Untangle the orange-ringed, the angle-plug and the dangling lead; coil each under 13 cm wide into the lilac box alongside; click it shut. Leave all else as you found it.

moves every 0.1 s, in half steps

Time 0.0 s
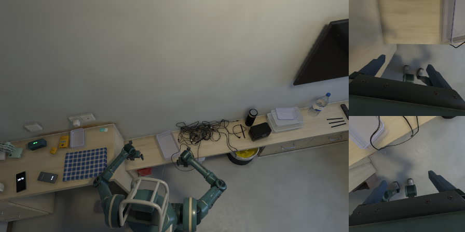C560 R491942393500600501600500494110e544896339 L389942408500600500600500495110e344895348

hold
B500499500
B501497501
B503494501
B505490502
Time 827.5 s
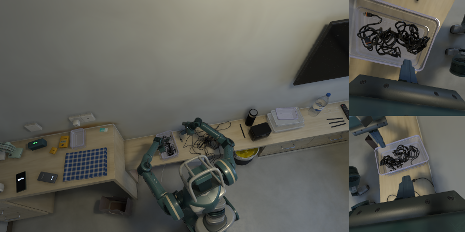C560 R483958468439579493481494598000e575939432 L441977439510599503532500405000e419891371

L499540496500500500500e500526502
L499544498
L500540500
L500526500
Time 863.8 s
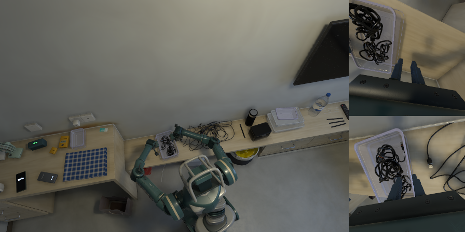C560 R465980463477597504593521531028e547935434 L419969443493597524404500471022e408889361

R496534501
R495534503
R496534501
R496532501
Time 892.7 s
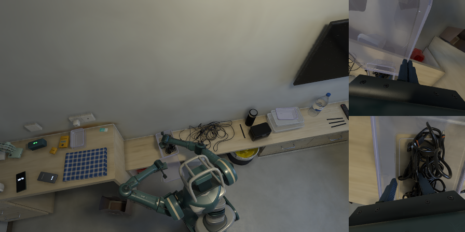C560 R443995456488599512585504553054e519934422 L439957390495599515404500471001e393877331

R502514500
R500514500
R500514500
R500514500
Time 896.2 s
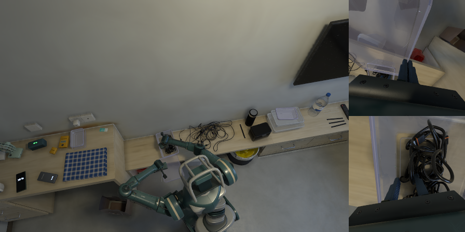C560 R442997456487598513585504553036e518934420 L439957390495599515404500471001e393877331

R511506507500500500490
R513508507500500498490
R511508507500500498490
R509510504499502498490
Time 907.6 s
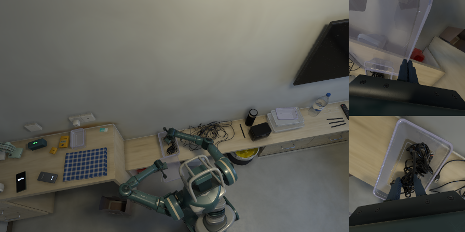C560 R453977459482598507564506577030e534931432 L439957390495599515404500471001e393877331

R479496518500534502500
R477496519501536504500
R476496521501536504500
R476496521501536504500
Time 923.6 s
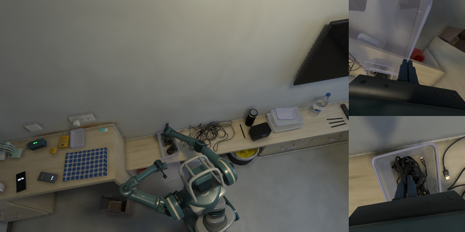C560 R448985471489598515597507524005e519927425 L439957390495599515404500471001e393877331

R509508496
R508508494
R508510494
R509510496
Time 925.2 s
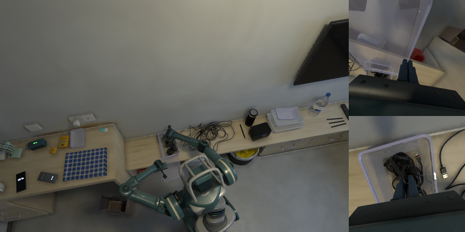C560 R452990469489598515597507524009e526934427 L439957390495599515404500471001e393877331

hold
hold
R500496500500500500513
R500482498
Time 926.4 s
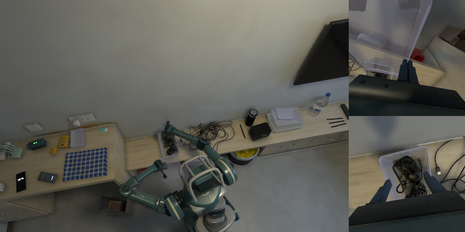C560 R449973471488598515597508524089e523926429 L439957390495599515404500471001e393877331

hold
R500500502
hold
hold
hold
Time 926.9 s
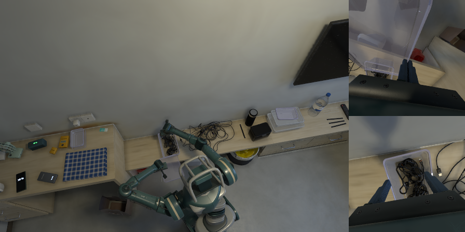C560 R448972472488598515597508524090e521924428 L439957390495599515404500471001e393877331

R513500464494500499500
R528500428488500497500e546538513
R536502412486500497500e553544511
R532502417486500497500
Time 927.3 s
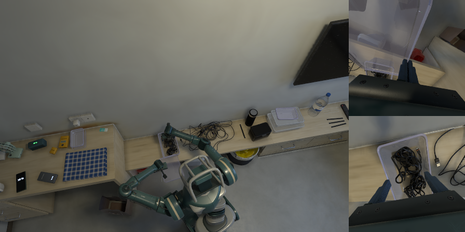C560 R453972461489599509597509524090e528930430 L439957390495599515404500471001e393877330

R521500445490500498500
R510500478494500499500
hold
hold
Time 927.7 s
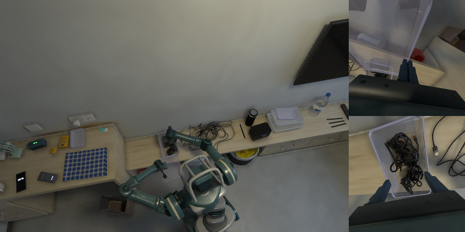C560 R455972454490599505597509523090e531933430 L439957390495599515404500471001e393877331

hold
hold
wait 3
R501502488500500500460
R504504476499500498460
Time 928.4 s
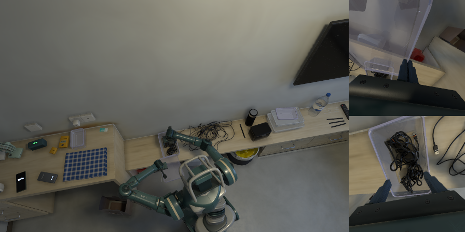C560 R455972453490599504597509523087e531933430 L439957390495599515404500471001e393877331

R505506470499500498460
R503506470499500498460
R503504470499500498460
R504504468499500498460
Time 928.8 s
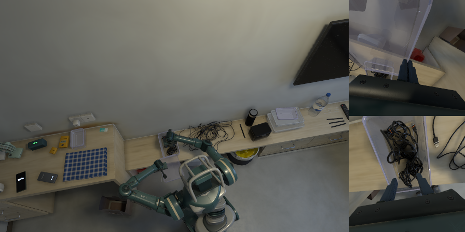C560 R456973446492600503597507523047e532936428 L439957390495599515404500471001e393877331

R506504468499500498460
R505504470499500498460
R503504472498500500467
R503506472498500500500
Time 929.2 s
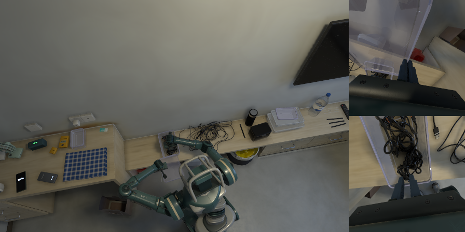C560 R457974441493600503597506523015e532938427 L439957390495599515404500471001e393877331

R504508474
R503508480500500498500
R501514488
R499518494
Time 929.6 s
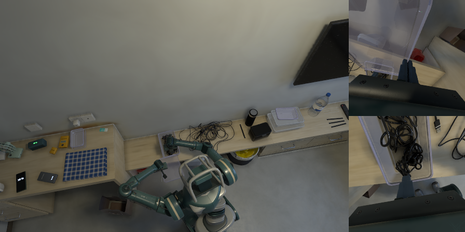C560 R457976436494600503597505523000e533940426 L439957390495599515404500471001e393877331

R500514498
hold
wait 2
R500504502
R500508502
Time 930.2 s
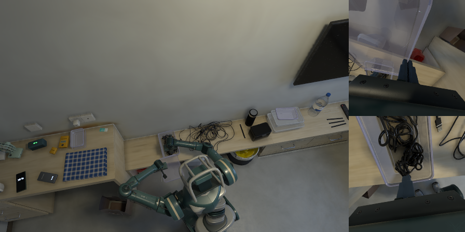C560 R457978436494600502597505523000e533941426 L439957390495599515404500471001e393877331

R500512502
R500512500
R500512500
R500512502
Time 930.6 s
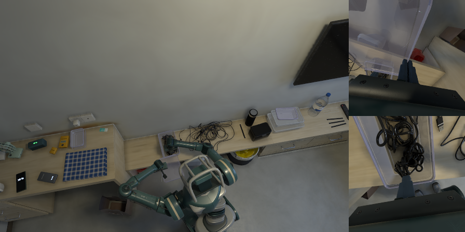C560 R457980437494600503597505523000e533942425 L439957390495599515404500471001e393877331

R498512501
R498512500
R500512500
R500512502
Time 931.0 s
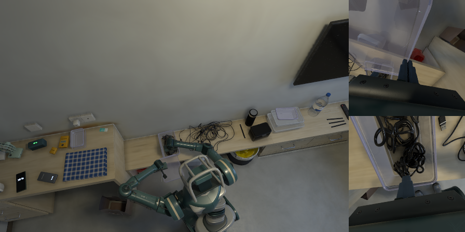C560 R457983437494600502597505523000e533943425 L439957390495599515404500471001e393877331

R500512502
R500512502
R500512502
R498512501
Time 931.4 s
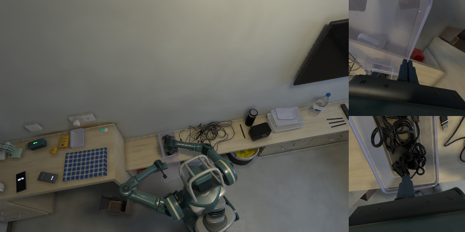C560 R457985437494600502597505523000e533943424 L439957390495599515404500471001e393877331

R498512501
R500512502
R500512502
R500510500
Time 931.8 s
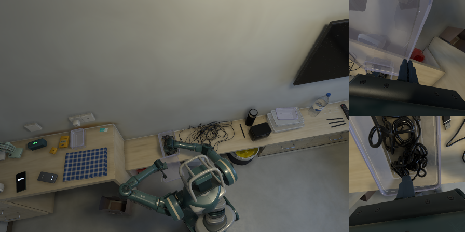C560 R457987437494600502597505523000e533944424 L439957390495599515404500471001e393877331

R500504500
hold
hold
R500478500
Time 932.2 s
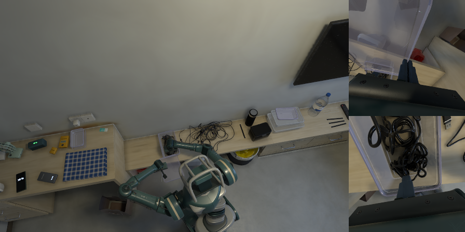C560 R457988437494600502597505523000e533944423 L439957390495599515404500471001e393877331

R500458500e499480514
R500444502
R502446507500500500540
R510450519
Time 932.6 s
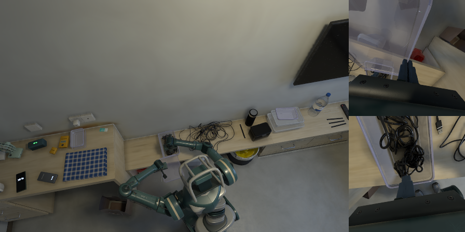C560 R457977438494600503597506523003e533940426 L439957390495599515404500471001e393877331

R517456533499500504500
R522460544
R523464549499500504500
R517476533
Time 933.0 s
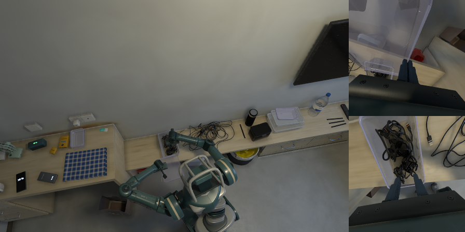C560 R461968447491600502597508523039e536936430 L439957390495599515404500471001e393877331

hold
R500500500
hold
hold
R517492490509476513500
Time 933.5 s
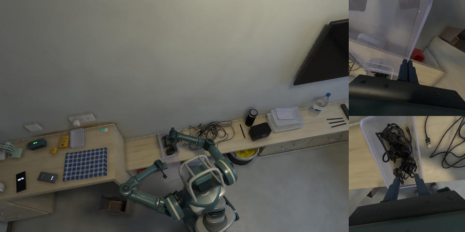C560 R462968447490600502597509524040e537936431 L439957390495599515404500471001e393877331

R536484478519452523500
R548480472524442526500
R542480469524442526500
R542480469524440526500
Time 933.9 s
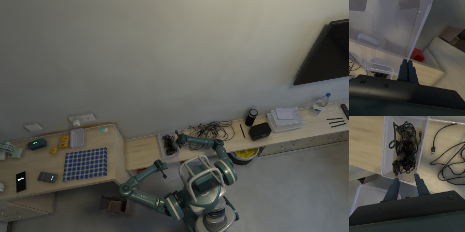C560 R471964442468594511576518563040e555940432 L439957390495599515404500471001e393877331

R544480470523440526500
R545478468523440526500
R543478467524442526500
R543478465524442526500
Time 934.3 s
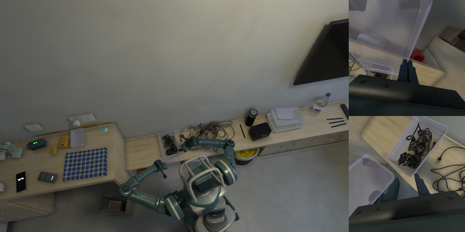C560 R480959435447584509539514591040e577941431 L439957390495599515404500471001e393877331

R543478465524442526500
R543476465524442526500
R546478464524440526500
R544480461524440526500
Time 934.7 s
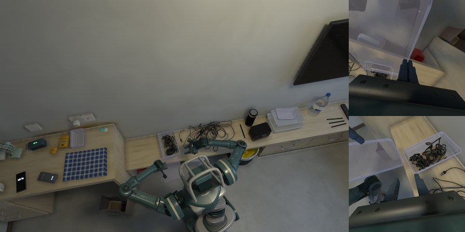C560 R490954427430572497496500600040e598936425 L439957390495599515404500471001e393877331

R542480463524442526500
R532486462528448529500
R521494466533456535500
R504502466537466542500
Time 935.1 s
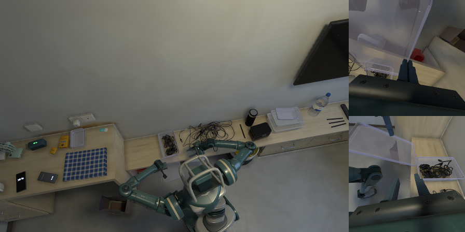C560 R495952420419557485465474590040e613927418 L439957390495599515404500471001e393877331

R494506466540474547500
R488510466540478549500
R487510468538482546500e513532464
R485512470537482544500e502568447
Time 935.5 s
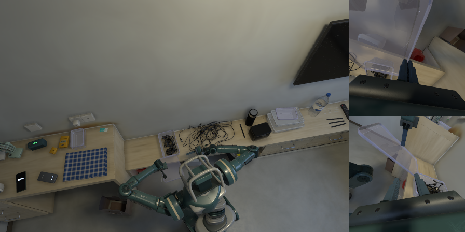C560 R493954413407532484467440573040e618929411 L439957390495599515404500471001e393877331

R487510470537482542500e492604416
R487510470539482544500e478624388
R490512467540482547500e462618378
R486512464540482547500e451596398
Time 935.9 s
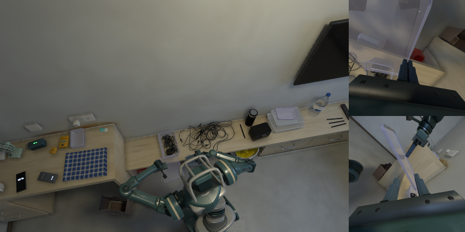C560 R491956407403510478480417552040e614952391 L439957390495599515404500471001e393877331

R475508467530486536500e449566438
R469504474519492523500
R479502485510496511500
hold
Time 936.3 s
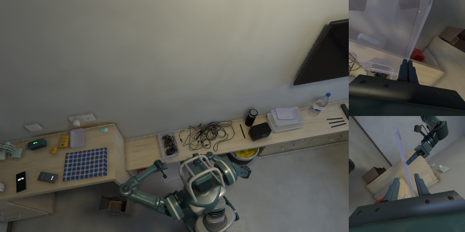C560 R486958402404495472493408538040e605962382 L439957390495599515404500471001e393877331

R500500500
hold
hold
R486500497
R473498491
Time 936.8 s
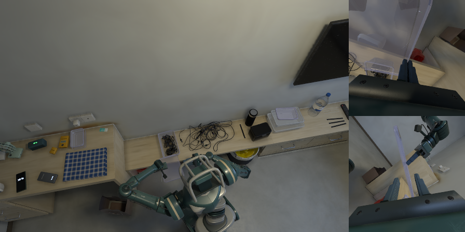C560 R485958402404496472493408538040e604962382 L439957390495599515404500471001e393877331

R465498490
R465498490
R465500490
R467500490500500498460
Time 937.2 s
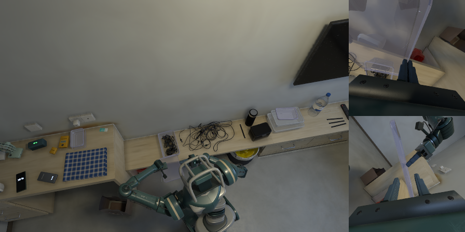C560 R477957399404496472493408538040e599965384 L439957390495599515404500471001e393877331

R481500493
R494500499500500500500
hold
R500500500
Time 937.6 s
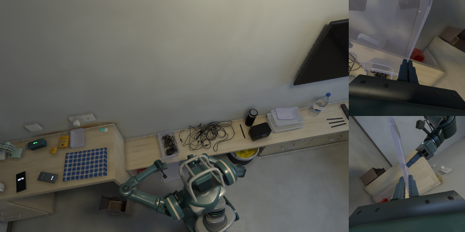C560 R475957399404496471493408538010e597966385 L439957390495599515404500471001e393877331

hold
hold
hold
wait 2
L500500500500500500517
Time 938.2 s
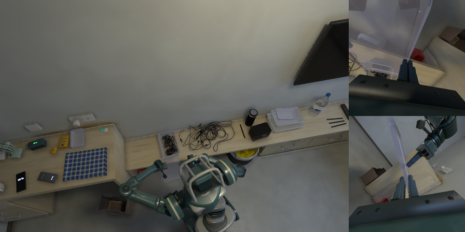C560 R475957398404497471492408537009e597966385 L439957390495599515404500471001e393877331

hold
hold
hold
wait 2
L500488498
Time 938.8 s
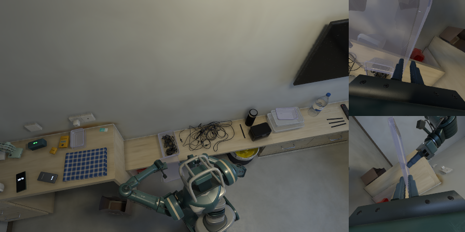C560 R475957398404497471492408537009e597966385 L439956390495599515404500471018e393877331

L501468494
L495452495500496500500
L484452500500492500500
L456464510500482500500
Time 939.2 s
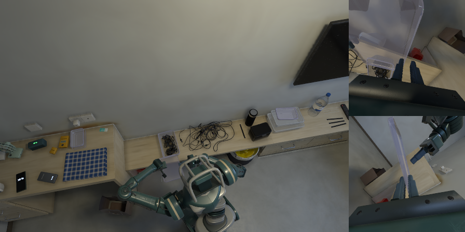C560 R475957398404496471493408537009e597966385 L438948389495599515405500468018e393874327

L427480521500470500500
L406490531500460500500
L400492531500458500500e499500487
R501496502486500497500 L408496533498456500482
